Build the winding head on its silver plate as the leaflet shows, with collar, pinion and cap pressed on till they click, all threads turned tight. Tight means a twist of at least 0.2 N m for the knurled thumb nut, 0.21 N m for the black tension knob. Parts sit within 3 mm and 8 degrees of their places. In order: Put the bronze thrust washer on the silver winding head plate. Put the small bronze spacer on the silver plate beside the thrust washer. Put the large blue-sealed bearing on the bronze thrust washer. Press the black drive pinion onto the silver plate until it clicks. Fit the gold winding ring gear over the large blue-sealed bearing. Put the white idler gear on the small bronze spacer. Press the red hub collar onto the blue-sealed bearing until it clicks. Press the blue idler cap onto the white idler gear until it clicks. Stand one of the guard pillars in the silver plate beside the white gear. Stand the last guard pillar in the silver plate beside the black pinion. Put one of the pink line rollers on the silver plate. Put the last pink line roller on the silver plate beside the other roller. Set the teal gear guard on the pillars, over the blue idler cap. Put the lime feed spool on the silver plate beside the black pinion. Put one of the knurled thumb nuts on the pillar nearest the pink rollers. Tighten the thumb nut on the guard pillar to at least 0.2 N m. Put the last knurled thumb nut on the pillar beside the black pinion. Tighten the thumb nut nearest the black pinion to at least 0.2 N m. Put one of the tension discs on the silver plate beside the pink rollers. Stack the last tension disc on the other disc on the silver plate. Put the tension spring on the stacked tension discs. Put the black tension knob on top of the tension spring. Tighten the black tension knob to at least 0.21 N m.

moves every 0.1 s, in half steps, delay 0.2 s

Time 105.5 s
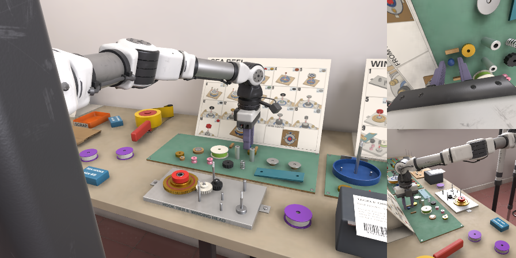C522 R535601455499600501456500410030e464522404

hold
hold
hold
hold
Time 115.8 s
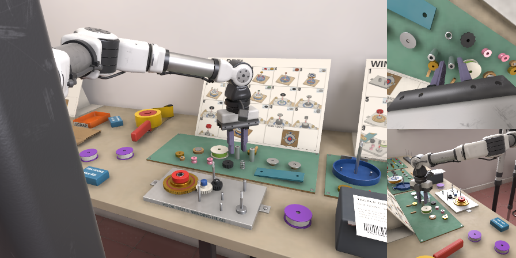C522 R524597439500600500403500476029e443516407

hold
hold
hold
hold
hold
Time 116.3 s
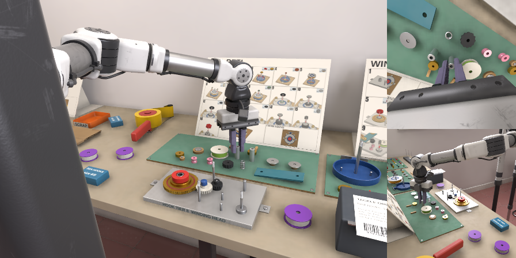C522 R524597439500600500403500476014e443516407

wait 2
R500488500
R498474498
R491450484
R480438466
R465440440
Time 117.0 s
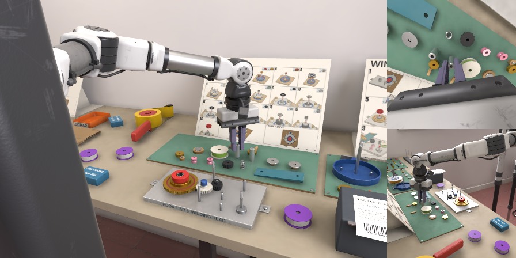C522 R523593438500600500403500476014e441513407

R453454419
R445466406
R444474401
R443480399
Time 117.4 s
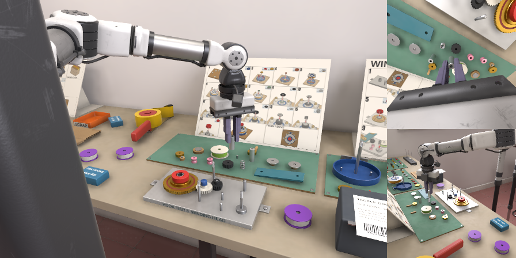C522 R516582425500600501403500476014e428504405

R443482399
R444480401
R444482401
R449492408
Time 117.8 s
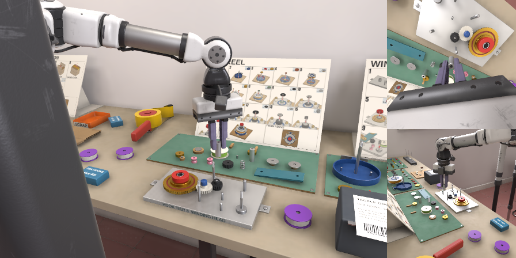C522 R504578405500600501403500476014e415497400

R454504422
R473516452
R490522480
R499518496
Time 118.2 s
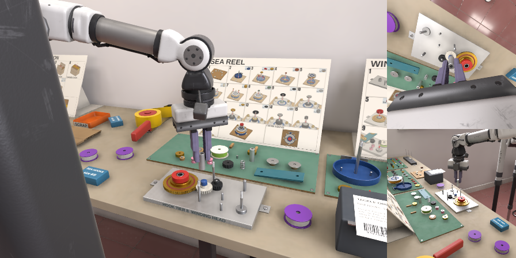C522 R494577387500600500403500476014e407494397

hold
hold
R500500500
hold
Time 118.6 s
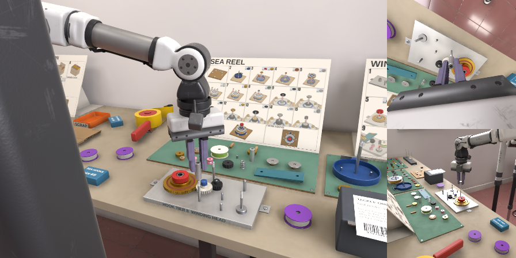C522 R493580386500600500403500476014e408496397

R500502500
R500504500
R500508500
R500510500
R500512500
hold
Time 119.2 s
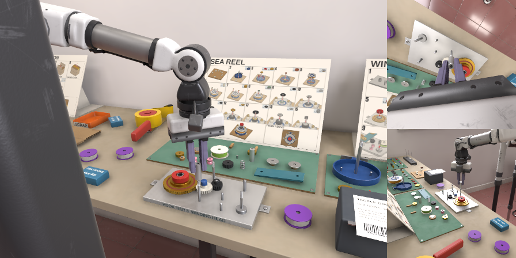C522 R493581386500600500403500476014e408496397

R500504500
hold
hold
R500506500
R500514500
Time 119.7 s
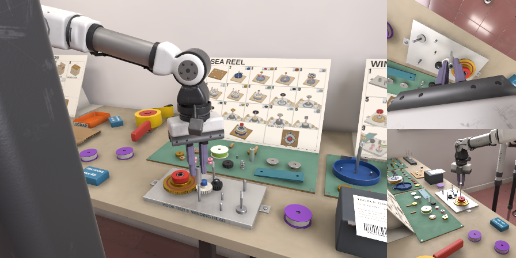C522 R493582386500600500403500476014e408497397

R500530500
R500542500
R500546500
R500544500
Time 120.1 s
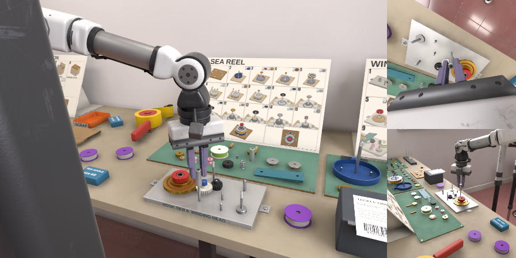C522 R493586386500600500403500476014e409500399

R500534500
R500524500
hold
hold
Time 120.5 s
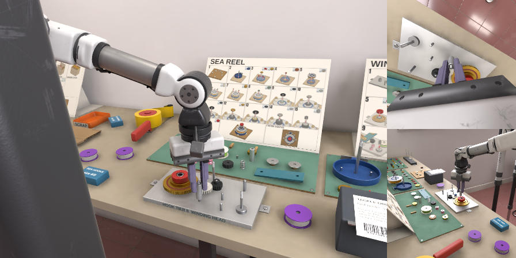C522 R493595386500600500403500476014e410504400

hold
R500500500500500500510
R500500500500500500508
hold
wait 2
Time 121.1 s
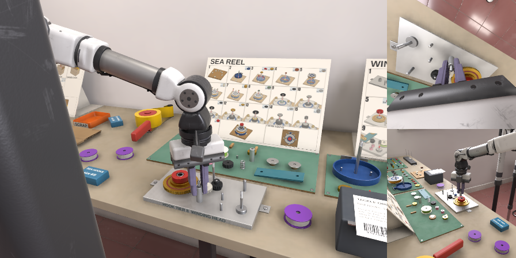C522 R493595386500600500403500476014e411504400

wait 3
R500490500
R500474500
R500450500
R503432505
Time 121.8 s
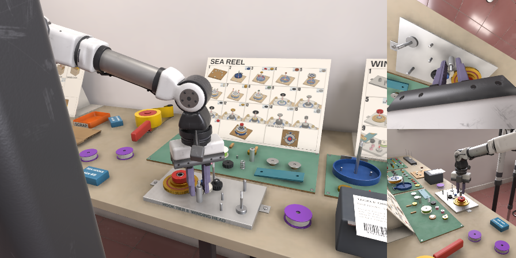C522 R493594386500600500403500476022e410503400

R521432527
R543446551
R561474571
R568498579500500500507
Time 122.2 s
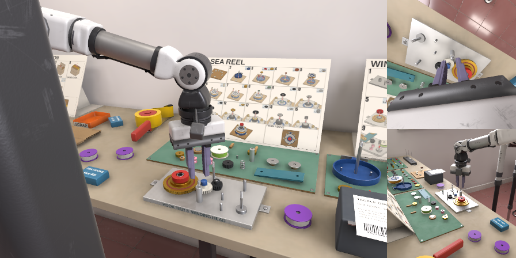C522 R496581390500600500403500476022e411497399

R570512581
R569516583
R571518583
R569518583
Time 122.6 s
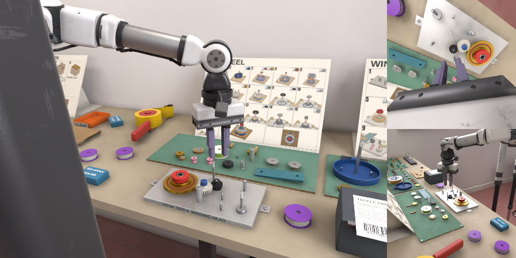C522 R510581406500600500403500476029e425501403

R569518583
R570518581
R565518574
R553520563
